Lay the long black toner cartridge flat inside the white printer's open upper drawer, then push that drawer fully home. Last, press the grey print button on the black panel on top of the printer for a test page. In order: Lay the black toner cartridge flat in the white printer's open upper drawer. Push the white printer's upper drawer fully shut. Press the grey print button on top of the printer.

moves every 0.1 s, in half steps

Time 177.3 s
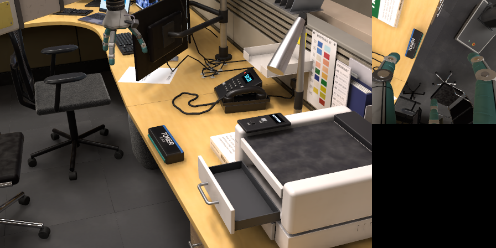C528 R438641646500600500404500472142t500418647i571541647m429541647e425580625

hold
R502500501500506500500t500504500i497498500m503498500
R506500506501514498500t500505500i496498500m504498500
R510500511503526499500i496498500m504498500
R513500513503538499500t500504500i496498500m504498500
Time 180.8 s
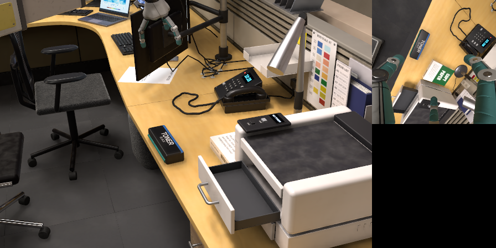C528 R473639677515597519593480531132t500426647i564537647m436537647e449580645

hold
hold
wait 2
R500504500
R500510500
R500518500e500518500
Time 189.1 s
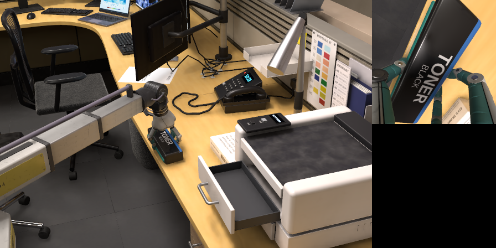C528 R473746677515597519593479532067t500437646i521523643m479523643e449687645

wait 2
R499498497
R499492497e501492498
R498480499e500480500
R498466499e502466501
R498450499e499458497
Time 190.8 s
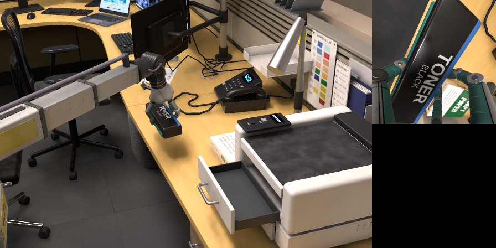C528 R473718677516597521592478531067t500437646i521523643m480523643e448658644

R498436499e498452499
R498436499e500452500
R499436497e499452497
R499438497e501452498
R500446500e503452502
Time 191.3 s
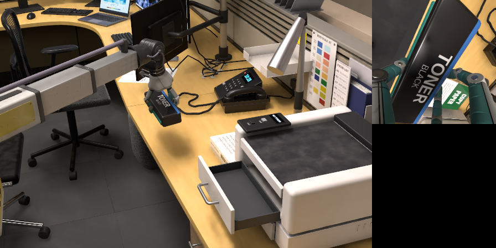C528 R473704677516597520592478531067t500437646i521523643m480523643e448646644

R500458500e504462505
R498474499e504480505
Re502496501
hold
hold
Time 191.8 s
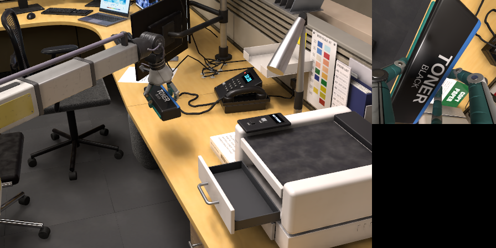C528 R473700677515597519593480532067t500437646i521523643m480523643e449640644

hold
R499500497
R505500487
R515500471499500502500
R523500453
R531500439499500502500
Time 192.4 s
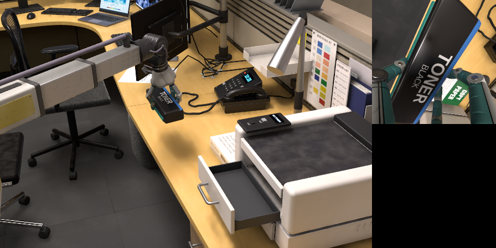C528 R476700670514597519593480532067t500437646i521523643m480523643e451640640

R540500424499500502500
R547500412
R549500406496502502500
R549500406
R548500407
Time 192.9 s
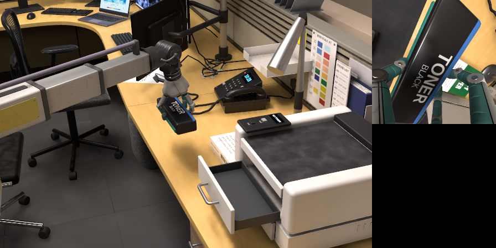C528 R488700648513598517593482531067t500437646i521523643m480523643e461640622

R548500407499500502500
R548500407498502503500
R550500407
R550500407
R549500406499502502500
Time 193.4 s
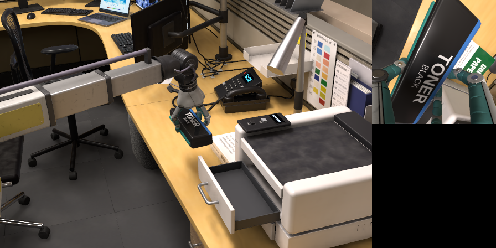C528 R500700625512598517594483531067t500437646i521523643m480523643e472640601

R548500407
R548500407499502502500
R548500407499502502500
R548500407499502502500
R548500407499504502500
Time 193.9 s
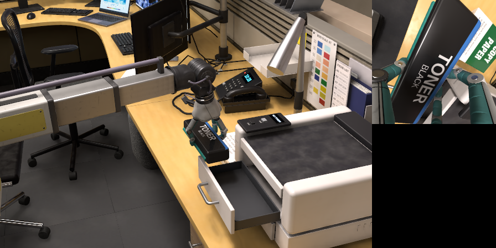C528 R512701601511598516594485529067t500437646i521523643m480523643e483640581

R548500407
R549500406499502502500
R550500407499502502500
R549500406501502503500
R547500409501502503500
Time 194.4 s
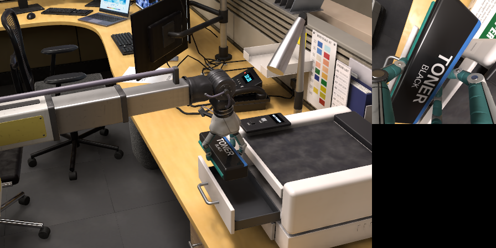C528 R525701578510598516595486527067t500437646i521523643m480523643e494640560

R542500418
R537500429
R528500445500502500500
R522500459
R512500475
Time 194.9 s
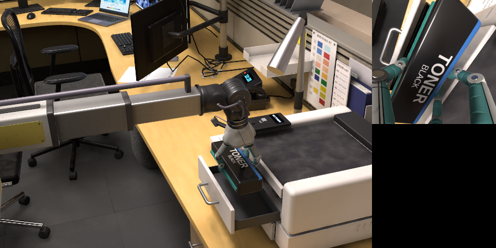C528 R533701563510598517596486526067t500437646i521523643m480523643e502640546

R506498485499500502500
hold
hold
hold
hold
R503500502
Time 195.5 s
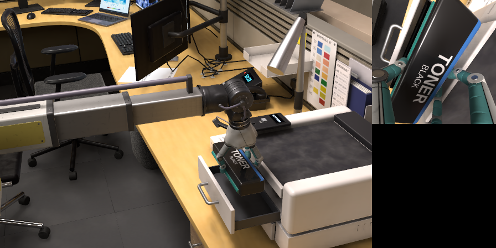C528 R533701562510598517596486526067t500437646i521523643m480523643e503640544

R508500502
R508500502
hold
R500500500
hold
hold
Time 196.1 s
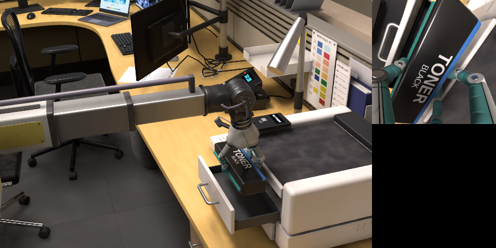C528 R535701562510598517596486526067t500437646i521523643m480523643e505640545

hold
R498498499
hold
R498502499e498508496
R498514499e498520496
R498530499e499532497
R500546500e502542501
R500556500e502548501
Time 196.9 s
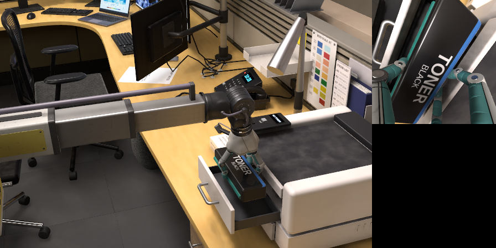C528 R535707562510598516596486526067t500437646i521523643m480523643e505645545

R498556499e502548501
R498556499e500548500
R498554499e500548500
R500554500e500548500
R498550499e499548497
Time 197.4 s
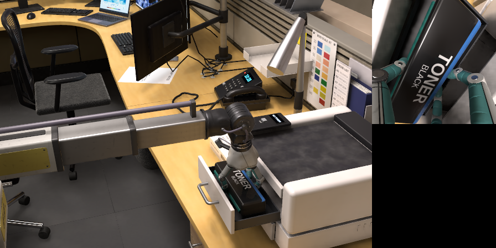C528 R535720562509598516596487526067t500437646i521523643m480523643e505658545

R498538499e496544495
R498520499e499526497
Re500510500
hold
hold
hold
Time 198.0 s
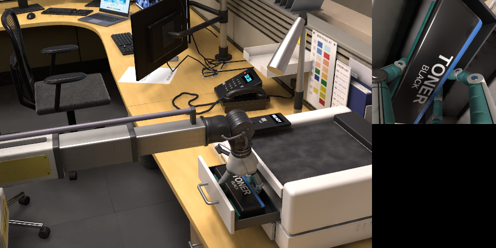C528 R534724562509598517596487526066t500438646i519523643m481523643e505663545

R501504503501498498500t500535496i486482492m514482492
R500504504t500522500i500491500m499491500
R500502504t500506501i523504505m477504505
R501502505t500498501i534509504m466509504
Ri537510502m463510502
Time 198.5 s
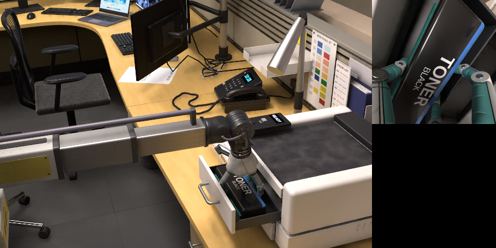C528 R534724563509598517595487527095t500438647i543530648m458530648e505664545

Ri529507497m472507498
Ri510501499m491501499
Ri499498500m500498500
Rm504498501
R500494500m503499500
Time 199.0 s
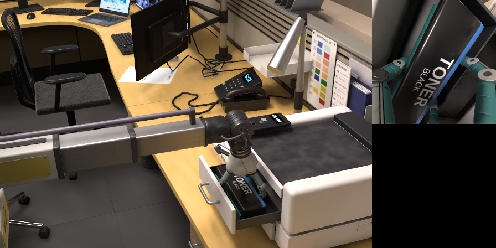C528 R534724563510598517595486527113t500436647i556532647m443532647e505664545

R500482500i498499500e499484502
R500466500e500466500
R500452500e498456499
R500440500e498452496
R500440500e498452496
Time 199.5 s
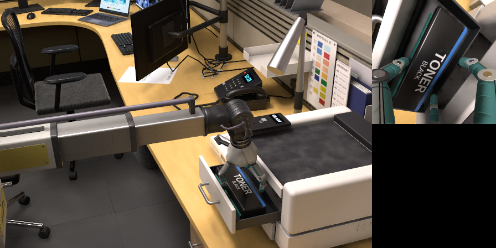C528 R535715563510598518595485526111t500436647i555532647m445532646e504656545

R500438500e497452498
R499440502e498452499
R500446500e499452502
R500460500e502460504
R500480500
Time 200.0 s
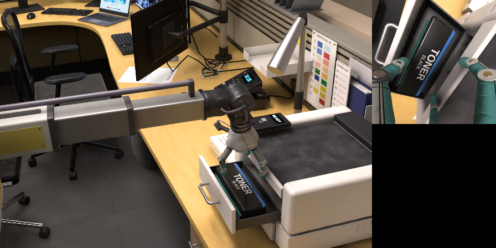C528 R535704563510598517595486526111t500436647i555532647m445532646e504643545

hold
hold
R488502497499502497500
R475500492499502495500
R457498486497502494500
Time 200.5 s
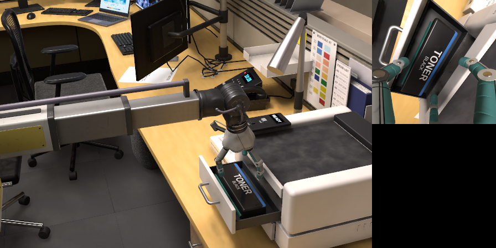C528 R531703562512598516595484526111t500436647i555532647m445532646e501643545

R446496482496502491500
R429496479495502488500
R417496475495502485500
R412494472496502484500
R416494474496502484500
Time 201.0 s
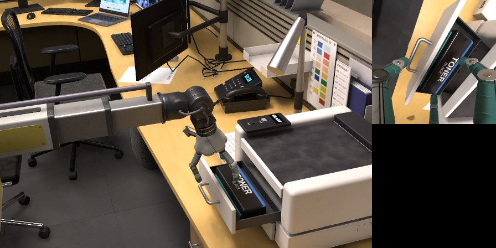C528 R513702556524596512593474525111t500436647i555532647m445532646e477643541

R424494476496502486500
R435494480495502488500
R449496484496500491500
R462496489498500492500
R476498493
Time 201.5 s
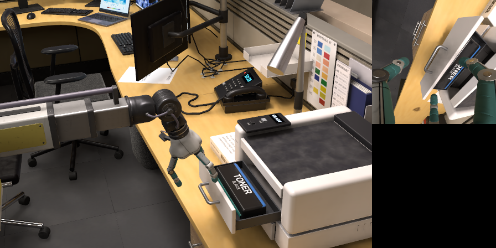C528 R499701552533594509591466525111t500436647i555532647m445532646e456643538

R489500496
R497500498
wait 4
R499500502
hold
hold
